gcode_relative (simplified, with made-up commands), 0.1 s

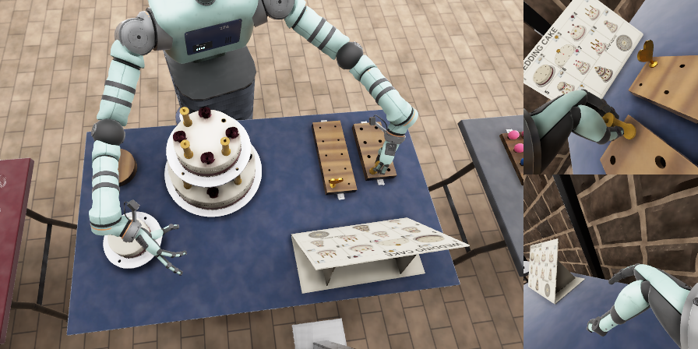R 703 -306 164, 4 86 -51, 100 -4 0, 81, tips 13 -1 104, 18 79 105, 3 128 86. L 677 403 78, 0 0 -100, -86 50 0, 12, tips 13 -28 104, 19 -52 106, 3 -52 105. Base. Camera 960 -204 1117, -35 19 -92, 37 93 5

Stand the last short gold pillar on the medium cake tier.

T2 G91 G1 X0.0 Y0.0 Z0.0 A0.0 B0.0 C0.0 S0.0
